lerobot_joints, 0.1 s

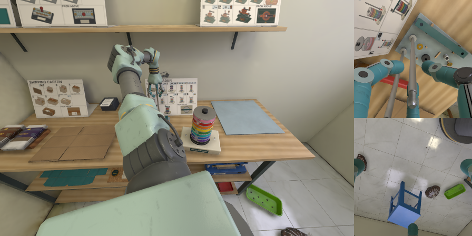R joints -45 85 75 115 -156 165 62, 281 -517 321, 0 0 -100, 42 91 0, 140, tips 0 -79 146, 67 39 146, -68 39 147. L joints 35 111 -68 53 -85 92 -127, 116 813 236, 0 0 -100, 74 -67 0, 29, tips 0 23 147, 20 -11 147, -20 -11 147. Torso joints 403. Base. Head 74 41. Camera 46 82 647, 21 72 -66, 96 -28 0
{"right_j1.pos": -44.9, "right_j2.pos": 85.0, "right_j3.pos": 74.9, "right_j4.pos": 114.6, "right_j5.pos": -155.5, "right_j6.pos": 164.9, "right_j7.pos": 62.2, "right_grip.pos": 98, "right_thumb_x.pos": 0.0, "right_thumb_y.pos": -78.5, "right_thumb_z.pos": 146.3, "right_index_x.pos": 67.0, "right_index_y.pos": 38.6, "right_index_z.pos": 146.3, "right_middle_x.pos": -67.5, "right_middle_y.pos": 38.7, "right_middle_z.pos": 146.5, "left_j1.pos": 35.4, "left_j2.pos": 110.8, "left_j3.pos": -68.2, "left_j4.pos": 53.4, "left_j5.pos": -85.0, "left_j6.pos": 92.4, "left_j7.pos": -127.0, "left_grip.pos": 21, "left_thumb_x.pos": 0.0, "left_thumb_y.pos": 22.6, "left_thumb_z.pos": 146.7, "left_index_x.pos": 19.7, "left_index_y.pos": -11.4, "left_index_z.pos": 146.5, "left_middle_x.pos": -19.8, "left_middle_y.pos": -11.5, "left_middle_z.pos": 146.9, "t1.pos": 403.3, "forward.pos": 0.0, "left.pos": 0.0, "turn_left.pos": 0.0, "pan.pos": 73.7, "tilt.pos": 40.9}

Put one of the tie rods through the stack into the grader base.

{"right_j1.pos": -44.9, "right_j2.pos": 85.0, "right_j3.pos": 74.9, "right_j4.pos": 114.6, "right_j5.pos": -155.5, "right_j6.pos": 164.9, "right_j7.pos": 62.2, "right_grip.pos": 98, "right_thumb_x.pos": 0.0, "right_thumb_y.pos": -78.6, "right_thumb_z.pos": 146.9, "right_index_x.pos": 67.1, "right_index_y.pos": 38.7, "right_index_z.pos": 146.2, "right_middle_x.pos": -67.6, "right_middle_y.pos": 38.7, "right_middle_z.pos": 146.9, "left_j1.pos": 35.5, "left_j2.pos": 110.9, "left_j3.pos": -68.2, "left_j4.pos": 53.2, "left_j5.pos": -84.8, "left_j6.pos": 92.5, "left_j7.pos": -125.5, "left_grip.pos": 14, "left_thumb_x.pos": 0.0, "left_thumb_y.pos": 17.6, "left_thumb_z.pos": 146.7, "left_index_x.pos": 15.8, "left_index_y.pos": -9.4, "left_index_z.pos": 146.5, "left_middle_x.pos": -14.9, "left_middle_y.pos": -8.5, "left_middle_z.pos": 146.9, "t1.pos": 403.3, "forward.pos": 0.0, "left.pos": 0.0, "turn_left.pos": 0.0, "pan.pos": 73.5, "tilt.pos": 40.9}
